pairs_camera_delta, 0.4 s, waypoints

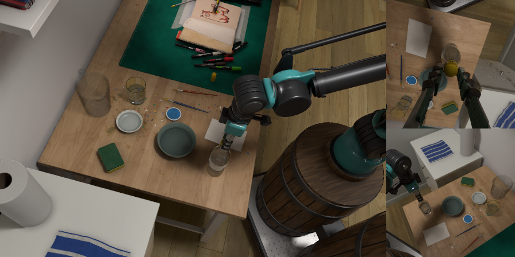R 103 39 1030, -14 48 87, -25 83 -50, 30. Camera 1873, 11 -49 -87

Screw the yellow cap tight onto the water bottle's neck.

position x=+1 y=+3 z=+4 rotation rx=-0.1 ry=+1.1 rz=-0.7 grip=-30
